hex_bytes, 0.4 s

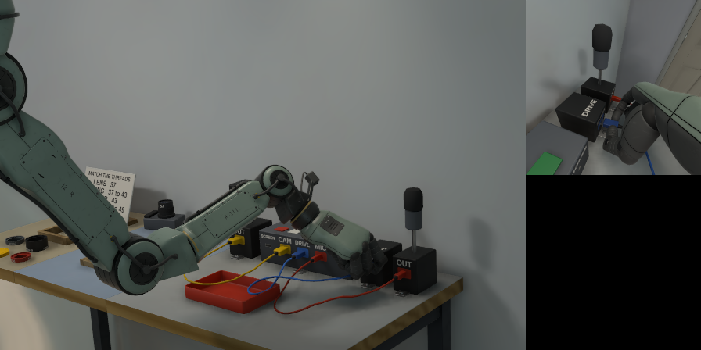R 169 613 1679, 31 90 32, 75 -3 -66, 3, tips 23 39 128, 25 69 131, 8 54 75, -14 52 67. Base. Camera 649, -1 23 97, 100 6 0

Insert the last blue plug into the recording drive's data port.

8137FC804800800800FFF80A8377D98107CE7CE800800800800800800800800800
